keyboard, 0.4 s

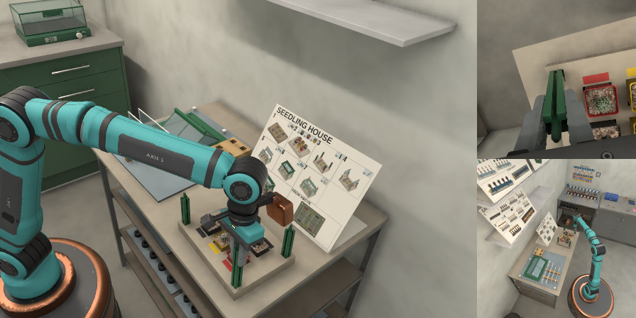R 30 732 586, -3 99 -12, -59 8 80, 20. Base. Camera 865, 2 60 80, 100 -4 0

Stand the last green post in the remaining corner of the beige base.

> w3 x20
